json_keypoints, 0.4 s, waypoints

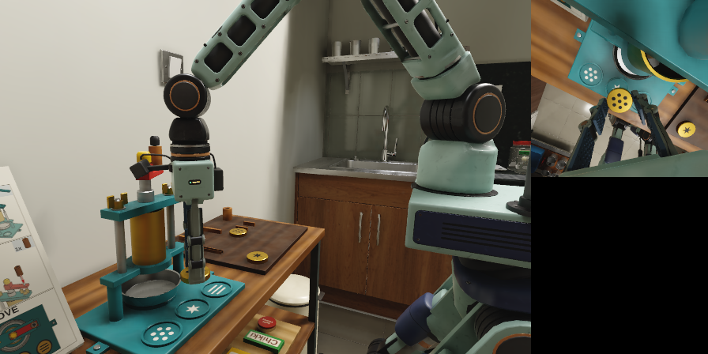R 424 316 96, 0 -1 -100, 72 -69 1, 50. Base. Camera 78 727 339, 45 -88 -17, -89 -46 1
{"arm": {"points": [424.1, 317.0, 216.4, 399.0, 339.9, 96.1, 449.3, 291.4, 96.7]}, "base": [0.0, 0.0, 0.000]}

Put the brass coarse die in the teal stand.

{"arm": {"points": [423.2, 392.8, 191.4, 401.9, 413.3, 71.2, 445.4, 371.4, 71.5]}, "base": [0.0, 0.2, 0.000]}
